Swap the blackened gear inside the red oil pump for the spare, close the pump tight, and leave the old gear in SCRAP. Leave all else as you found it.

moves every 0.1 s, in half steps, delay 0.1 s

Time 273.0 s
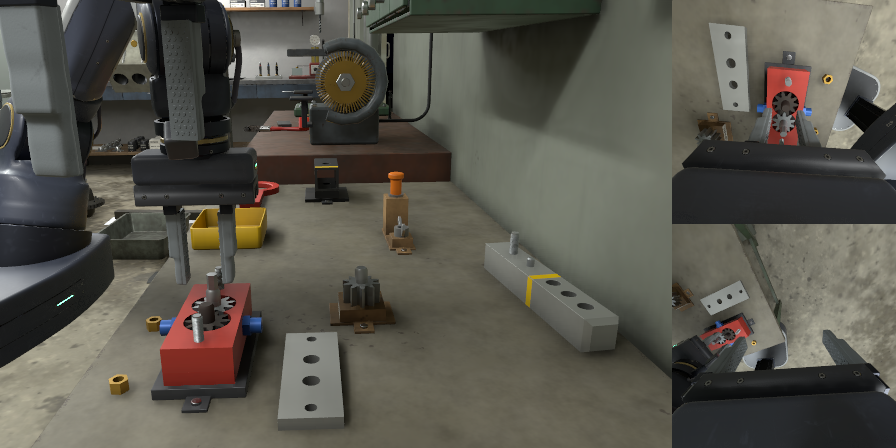C517 R471514327500600500474500403110e395455344 L466557381500600500400500496035e437464446

hold
L499500503
hold
hold
L498498501
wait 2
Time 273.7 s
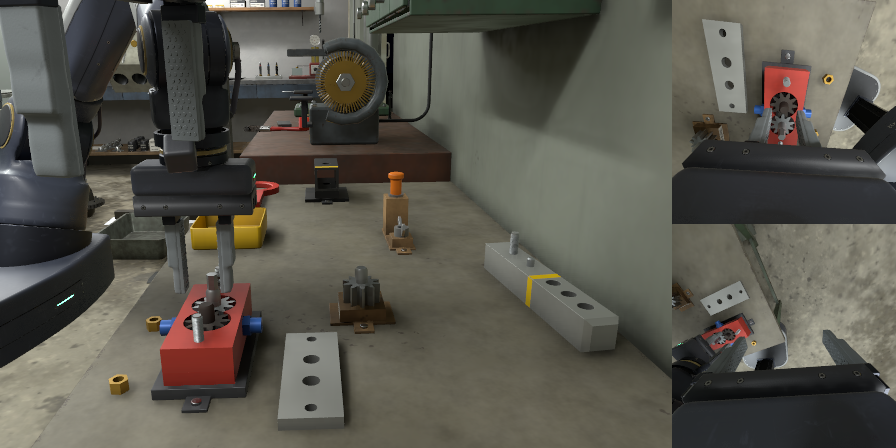C517 R471514327500600500474500403110e394455344 L466558381500600500400500496035e438464446

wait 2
L498516501500500500494
L498532501
L499540503
L498534501
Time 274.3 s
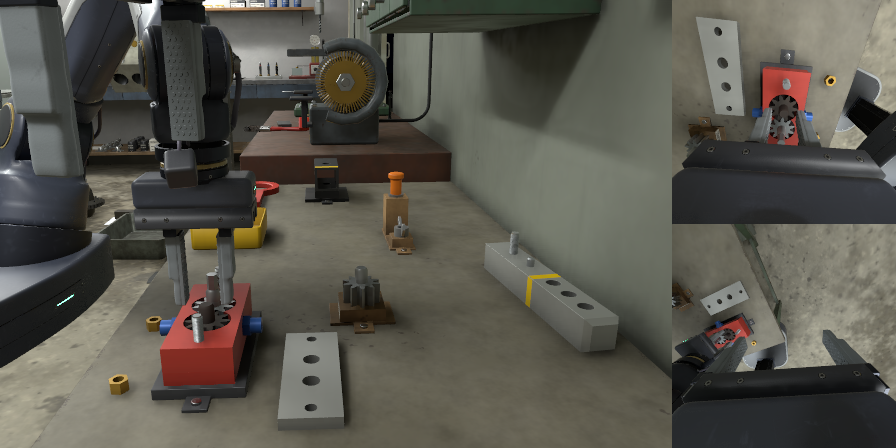C517 R471514327500600500474500403110e394455344 L466563381499600500400499496029e439466444

L498520501
hold
hold
L499498503499500498472
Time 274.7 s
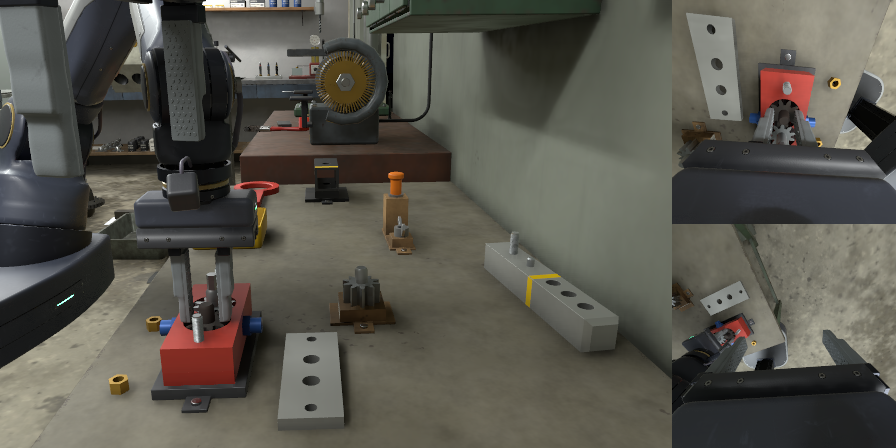C517 R471514327500600500474500403110e394455344 L466566381500600500400500496029e440467443

hold
hold
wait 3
L498482501
L498464501
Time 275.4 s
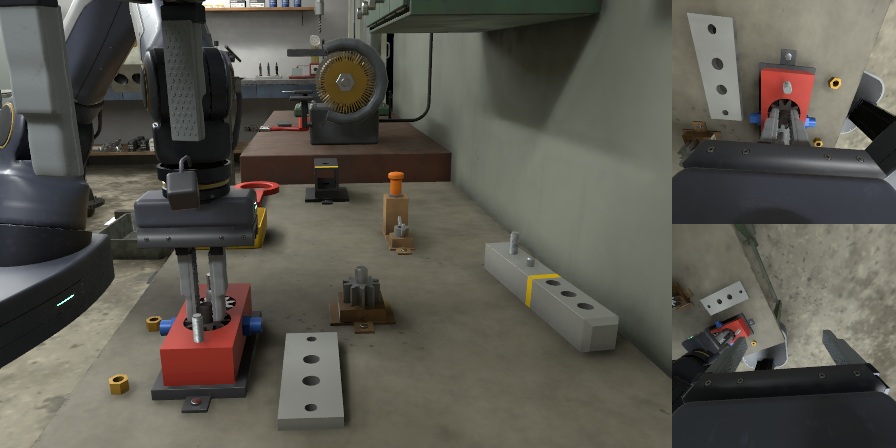C517 R471514327500600500474500403110e394455344 L466566381500600500400500496015e439467444

L498448501
L497440502
L496434508
L496432519
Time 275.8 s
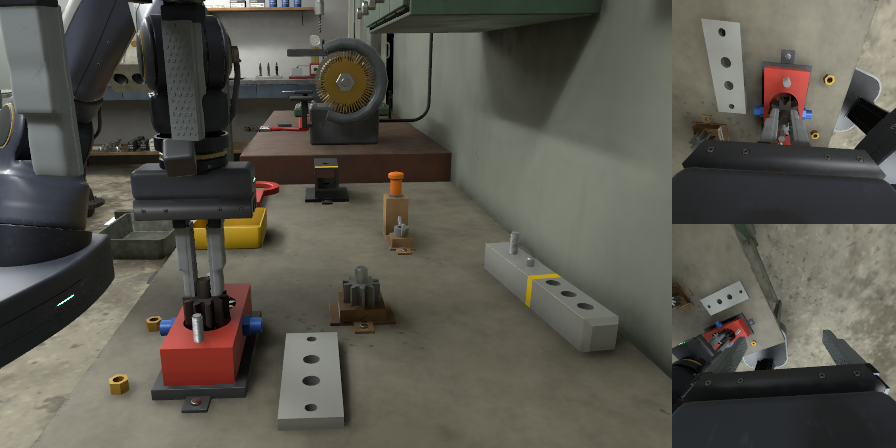C517 R471514327500600500474500403110e394455344 L466556382500600500400500496015e436463447

L492446559
L488460596
L484478618
L484490625
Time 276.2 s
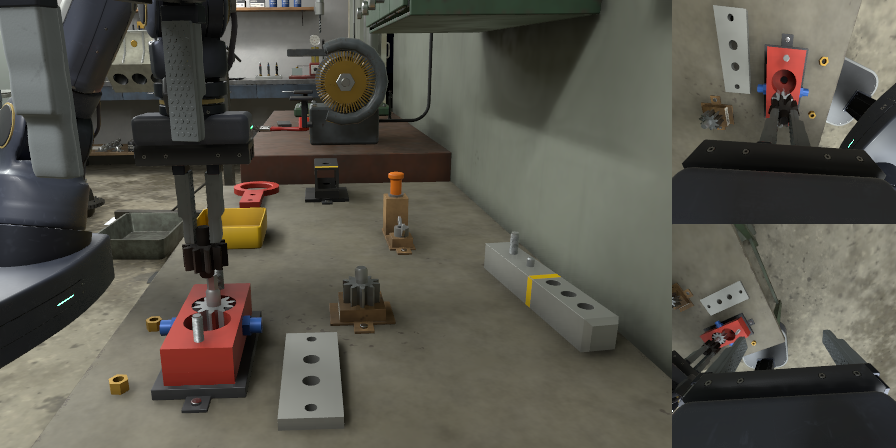C517 R471514327500600500474500403110e394455344 L464546395501600499400501496015e430456462

L482498626
L484498628
L484498628
L484498628
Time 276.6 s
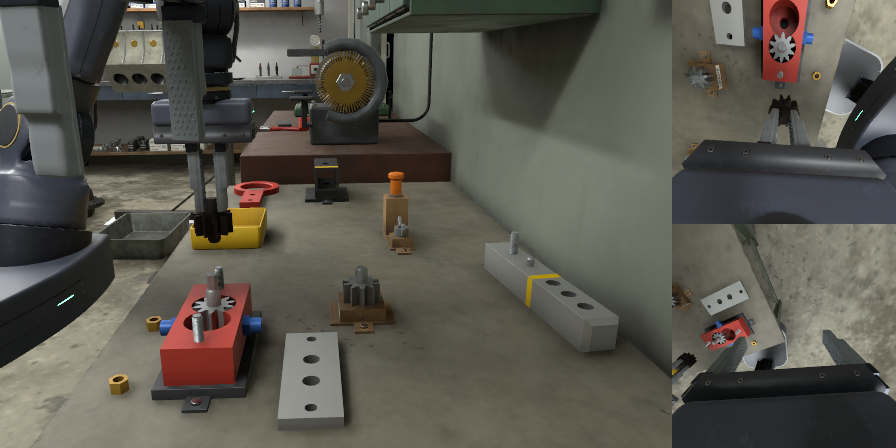C517 R471514328500600500474500403110e395455344 L461546424500600499400500496015e418451480

L482498626
L481498625
L482498626
L484496625
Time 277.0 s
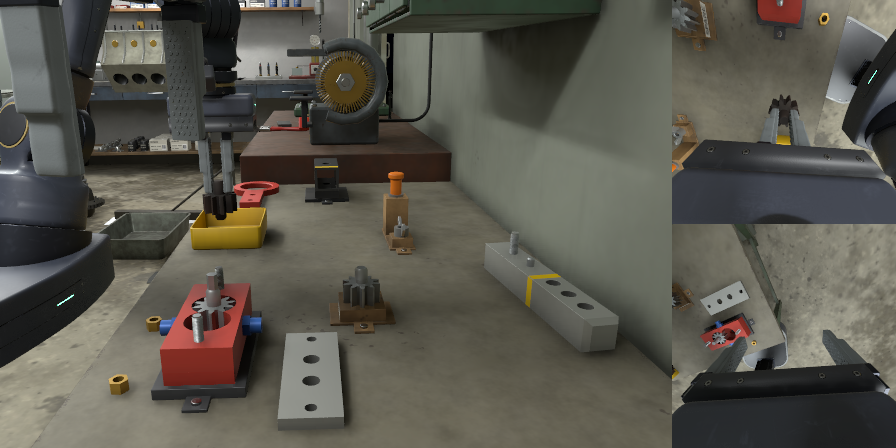C517 R471514328500600500474500403110e395455344 L457546450500600499400500496015e403449492

L485496622
L483498623
L483504623
L485510619
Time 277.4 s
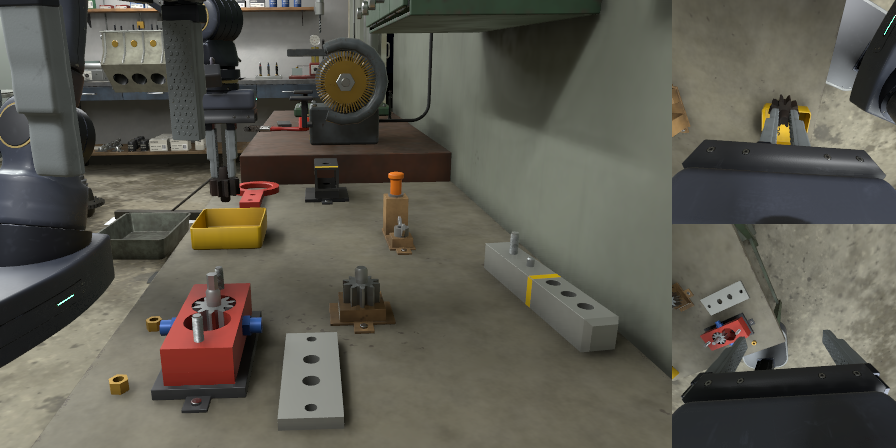C517 R471514328500600500474500403110e395455344 L455546472500600499400500496015e389449496

L488528598
L490544570
L494546538
L497536514
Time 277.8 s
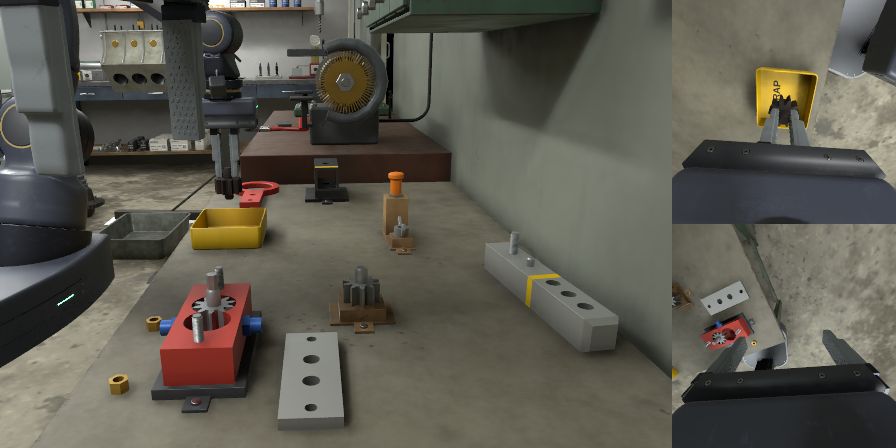C517 R471514328500600500474500403110e395455344 L452553490500600499400500496015e389449496

L498518501
L497504499
hold
hold
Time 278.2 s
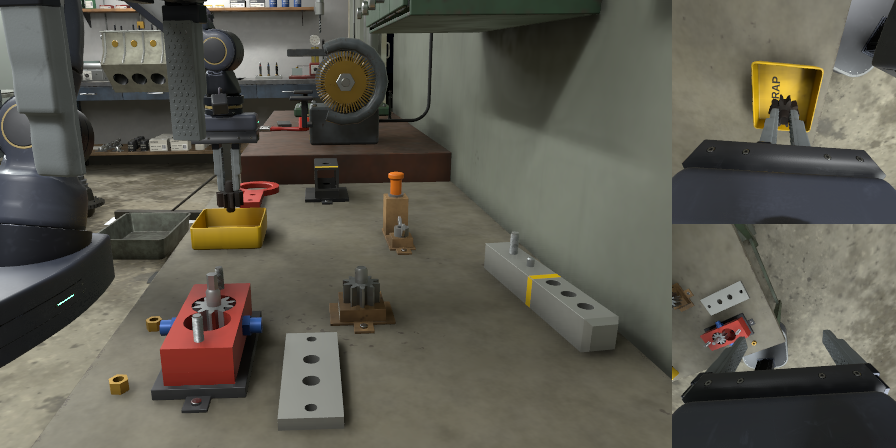C517 R471514328500600500474500403110e395455344 L452557491500600500400500496015e391449495

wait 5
L499498498
hold
hold
hold
L497514499
L497532499
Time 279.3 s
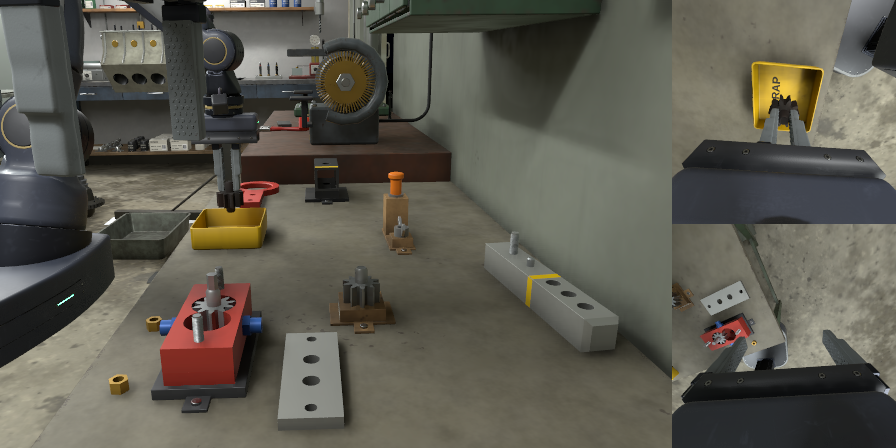C517 R471514328500600500474500403110e395455344 L453558491500600500400500496015e392449495

L497546499
L498544501
L497534499
L497522499500500500519
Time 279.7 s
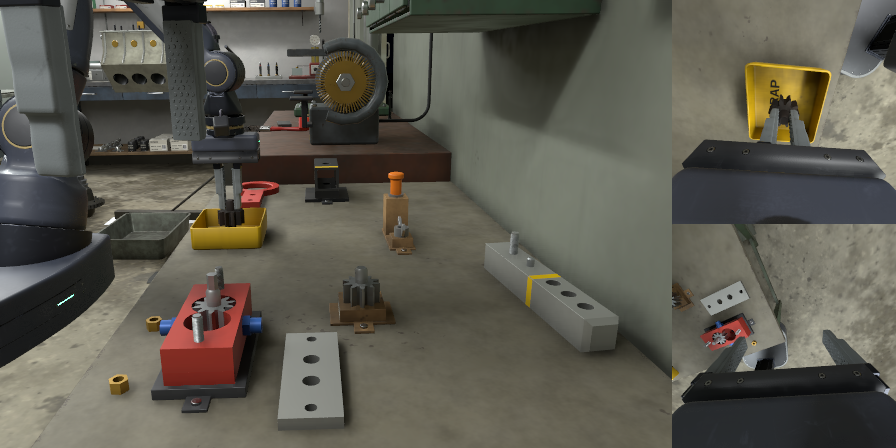C517 R471514328500600500474500403110e395455344 L452567491500600500400500497015e401450495

L497510499
hold
hold
hold
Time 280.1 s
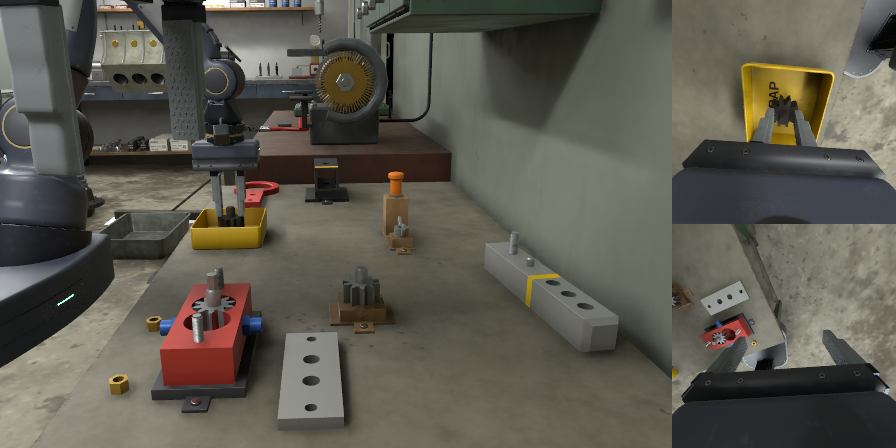C517 R471514328500600500474500403110e395455344 L452569491500600500400500496034e402450495

hold
hold
L500498500
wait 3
L497482499
L499464498
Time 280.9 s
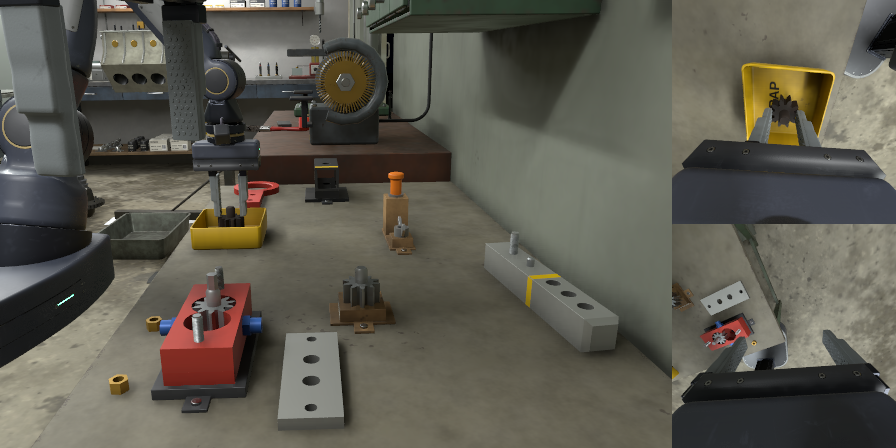C517 R471514328500600500474500403110e395455344 L452568491500600500400500496034e401450495

L503444493500502500500
L510436483
L530444455500504500500
L551458426500504500500
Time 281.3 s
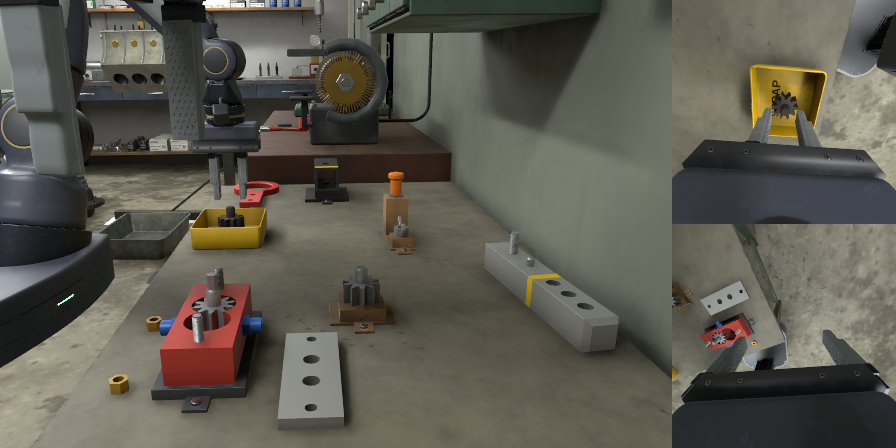C517 R471514328500600500474500403110e395455344 L454557488500600500400500497034e394449495

L564480405500506500500
L567494400500506500500
L566498401500506500500
L566498399500506500500
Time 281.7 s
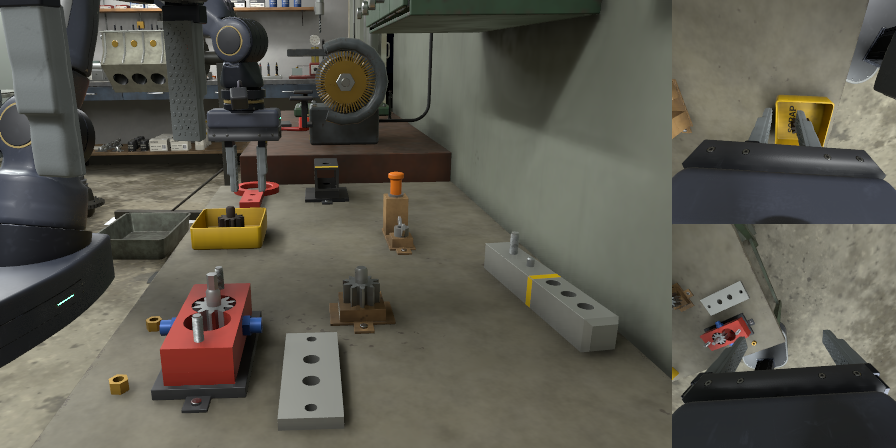C517 R471514328500600500474500403110e395455344 L467554469500600500400500502034e409451491

L566498399
L567500400499504498500
L569500399499506498500
L569500399499506498500
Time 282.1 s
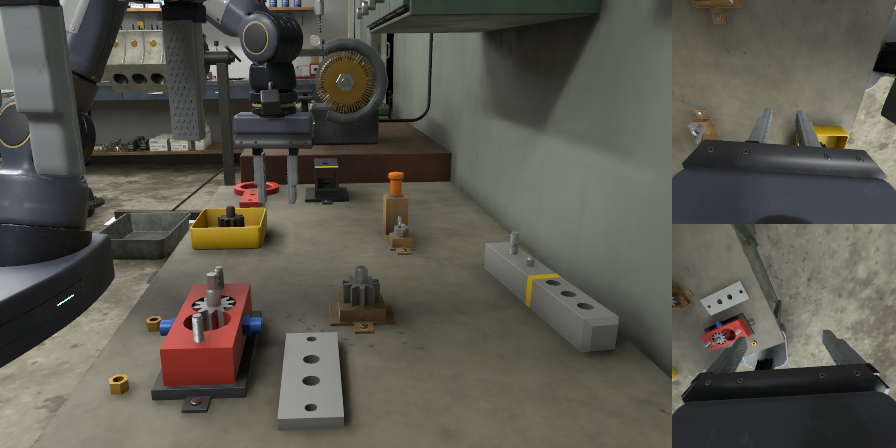C517 R471514328500600500474500403110e395455344 L483554446500600500400500506034e426455482

L569498399499506498500
L567498400499506498500
L566500401499506498500
L564504403
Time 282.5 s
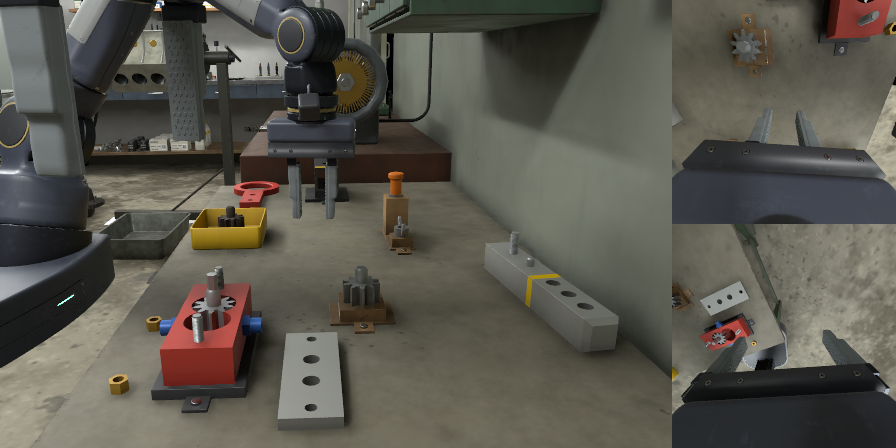C517 R471514328500600500474500403110e394455344 L496554428500600500400500509034e440463468

L554512417500504500500
L546518432
L528526459499504498500
L510526483
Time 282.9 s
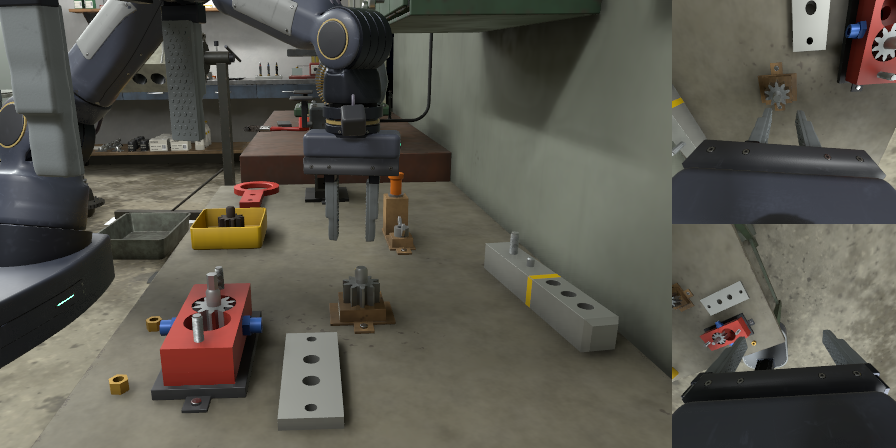C517 R471514327500600500474500403110e394455344 L507558410499600500401499512034e449472456

L500518500
hold
hold
hold
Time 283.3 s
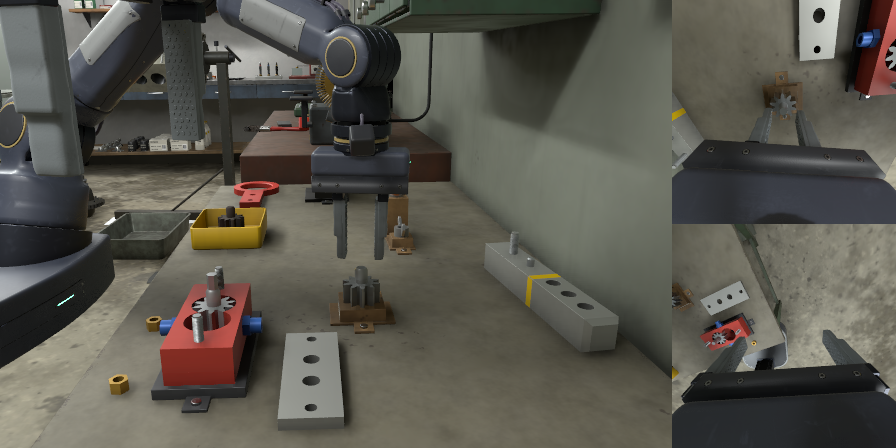C517 R471514328500600500474500403110e394455344 L507560410500600500401500513034e450473456

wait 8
L499514503500500500494
L499530503
L499540503
L500534500
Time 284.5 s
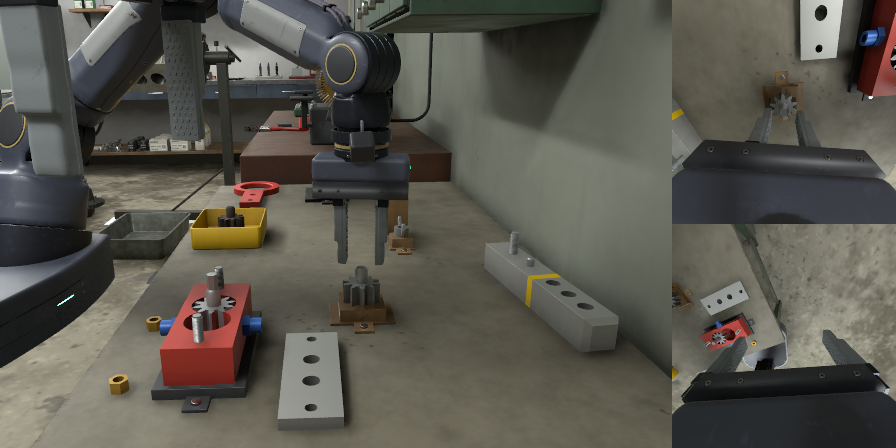C517 R471514328500600500474500403110e394455344 L507564411500600500401500513034e451475456

L498520501
hold
hold
L498498501500500500472
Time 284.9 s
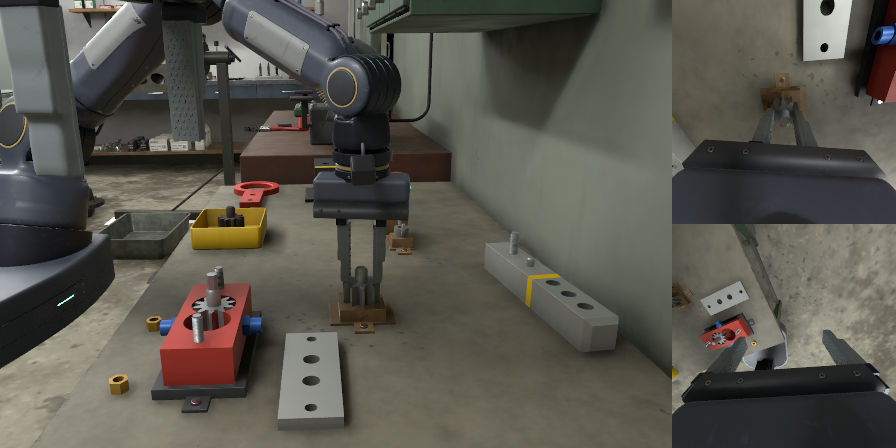C517 R471514328500600500474500403110e394455344 L507568411500600500401500513028e452476455

hold
hold
hold
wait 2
L498482501
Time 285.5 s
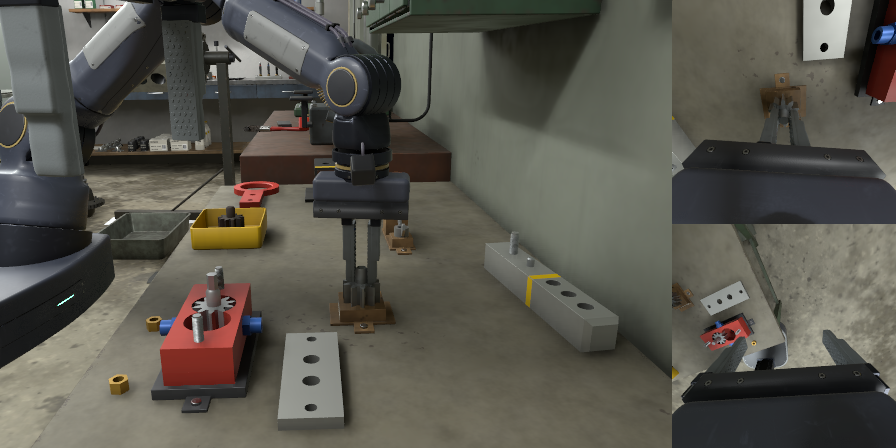C517 R471514328500600500474500403110e394455344 L507568411500600500401500513015e452476455

L497464499500498500500
L495438496499494498500
L485422493500490500500
L465412478500488500500
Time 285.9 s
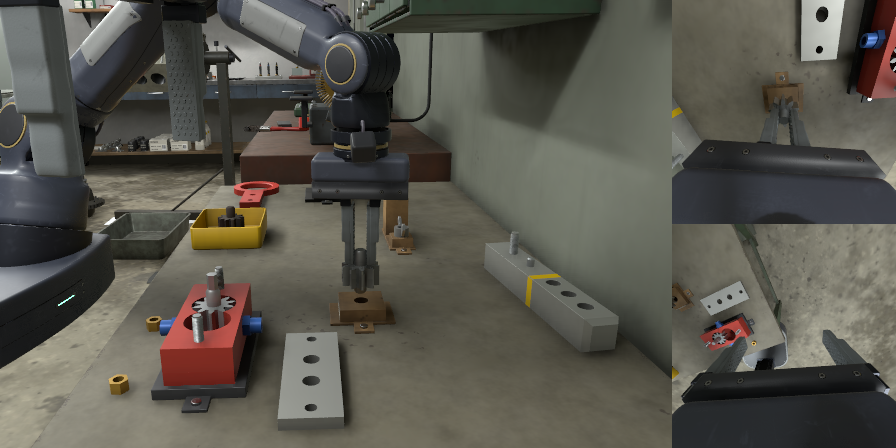C517 R471514328500600500474500403110e394455344 L506557410500600500400500509015e449472456

L441420460500486500500
L420446443500484500500
L408474437500484500500
L402490432500482500500
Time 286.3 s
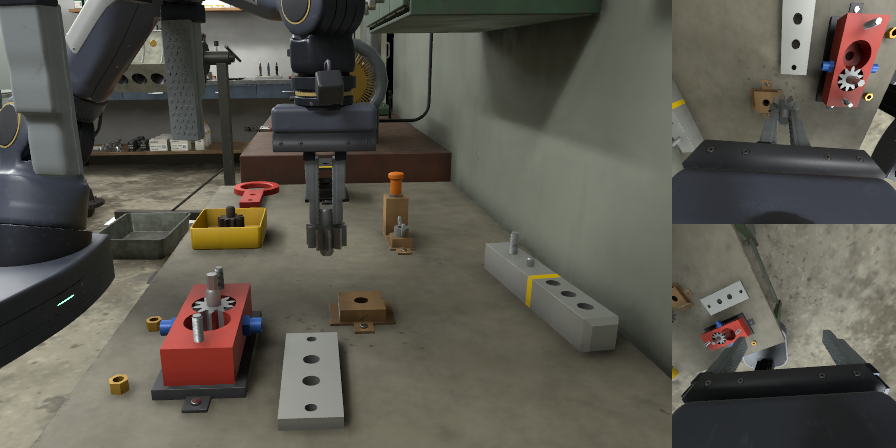C517 R471514328500600500474500403110e394455344 L492546399500600500400500498015e440464454

L403496433500482500500
L404498435498484501500
L405504436498486501500
L428518452500488500500
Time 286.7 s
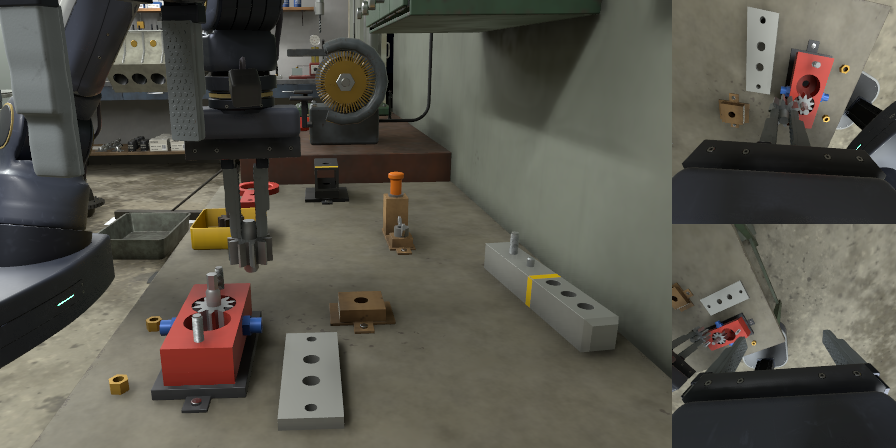C517 R471514327500600500474500403110e394455344 L472546386500600500401500486015e432460448

L451532468500490500500
L475540485
L491540497500496500500
L498538504500498500500
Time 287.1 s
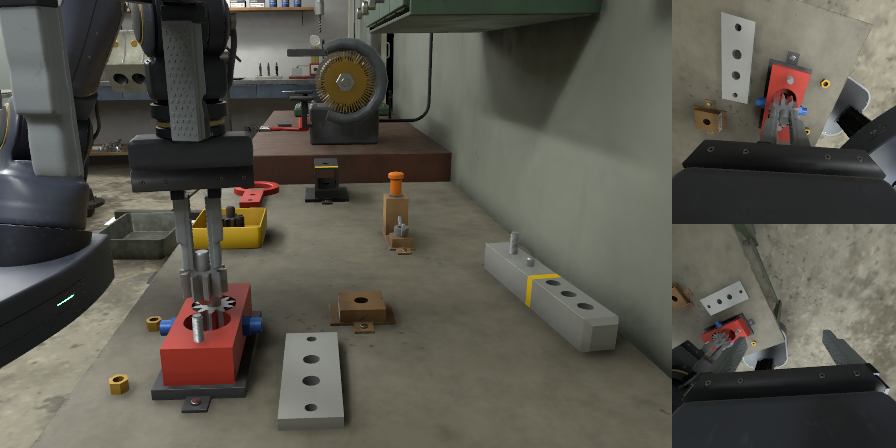C517 R471514327500600500474500403110e395455344 L466554381500600500402500481015e432461443

L499528503
L499516503
hold
hold
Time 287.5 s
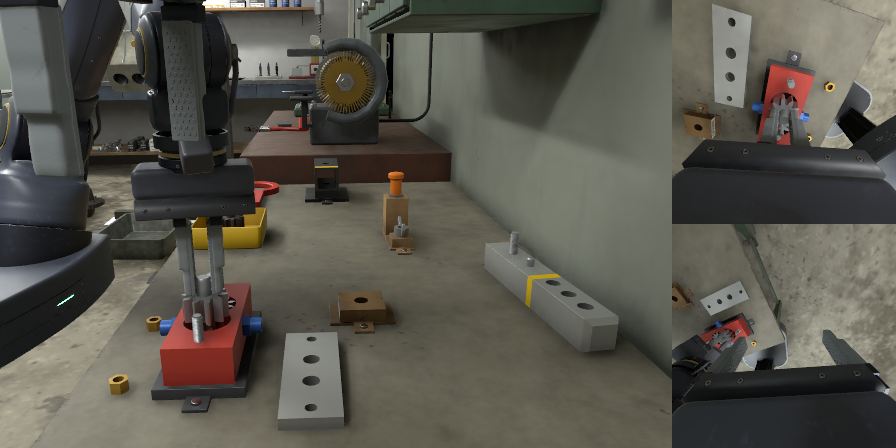C517 R471514327500600500474500403110e394455344 L466559381500600500402500481015e433462442

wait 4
L498500501
L498504501
L499512503
L499516503
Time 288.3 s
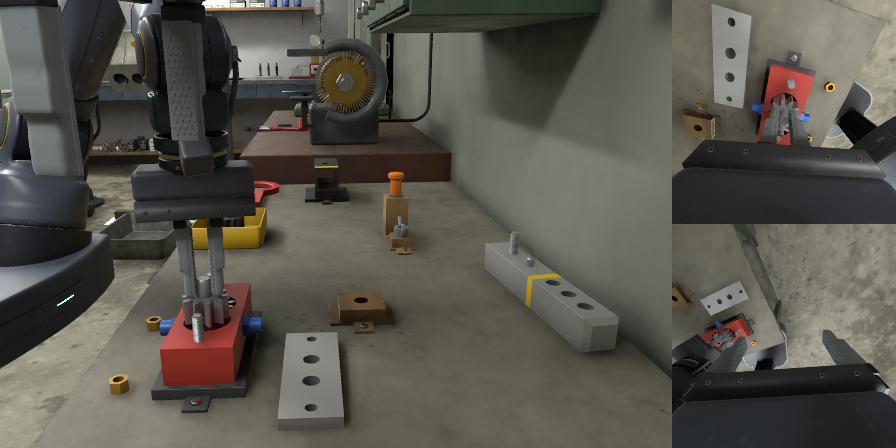C517 R471514327500600500474500403110e394455344 L466560381500600500402500481015e433463442

L498520501
L498520501
L498520501
L498518501
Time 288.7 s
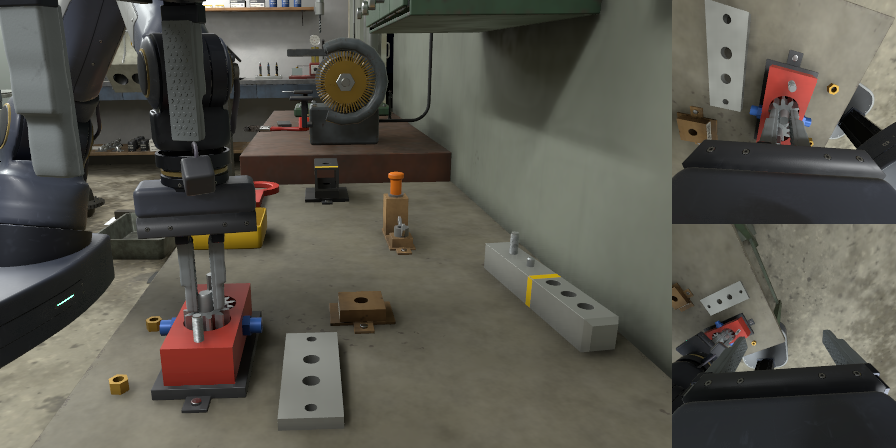C517 R471514327500600500474500403110e394455344 L466565381500600500402500481015e435464440

L497510502
hold
hold
L498500501500502500513
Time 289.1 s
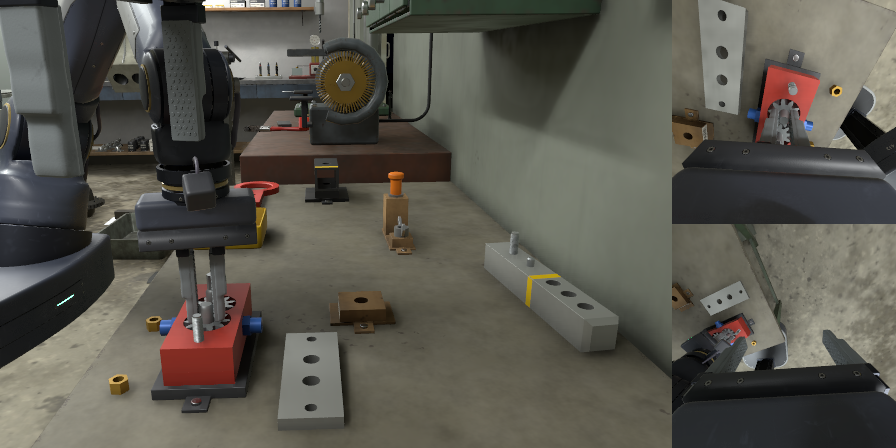C517 R471514327500600500474500403110e394455344 L466566381500600500402500481015e435465440

hold
hold
hold
hold
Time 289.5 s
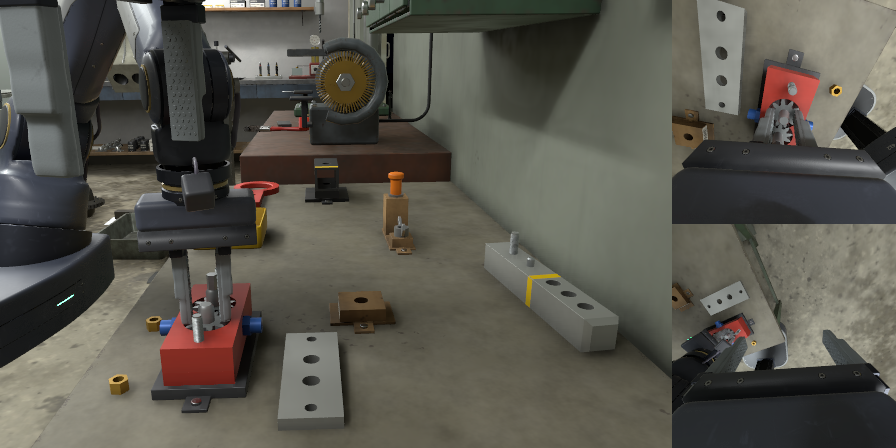C517 R471514327500600500474500403110e394455344 L466566381500600500402500482028e435465440

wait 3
L499480503
L501462502500500500540
L512444496500502500540
L530442491500506500540
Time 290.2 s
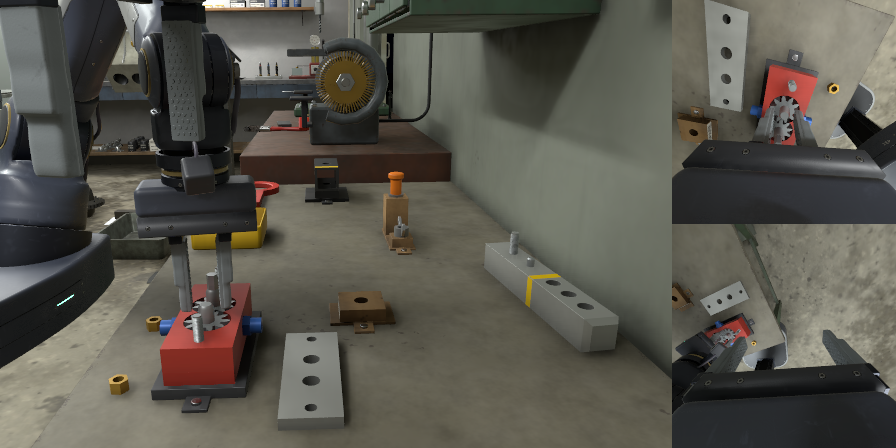C517 R471514327500600500474500403110e394455344 L466560381500600500402500482028e434463441

L567454481500508500540
L597480472500510500540
L609516468500512500528
L597542472500514500500
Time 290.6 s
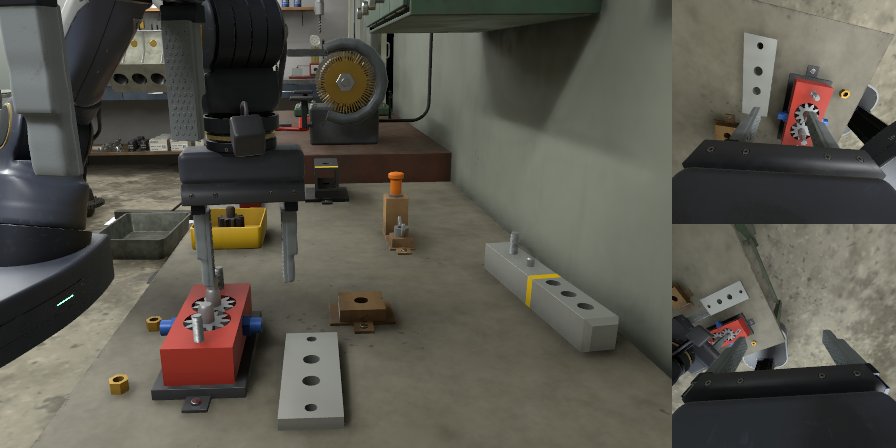C517 R471514327500600500474500403110e395455344 L486557375499600500400500490075e441471437

L567568481499512498500
L533576492499510498500
L511568498
L503546501
